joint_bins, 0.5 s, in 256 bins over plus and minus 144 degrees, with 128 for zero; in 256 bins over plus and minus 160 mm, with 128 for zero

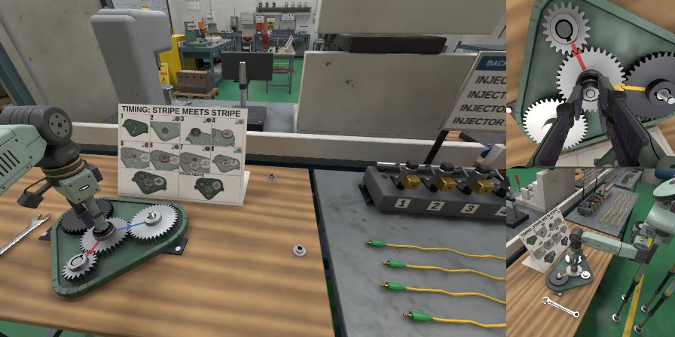R joints -106 111 85 88 69 95 -146, 503 464 87, 0 0 -100, 30 95 0, 19. Torso joints 588. Base. Camera 242 19 485, 80 18 -57, 22 -98 0

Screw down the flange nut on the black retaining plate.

128 125 125 128 131 131 161 33 128 128 128 128
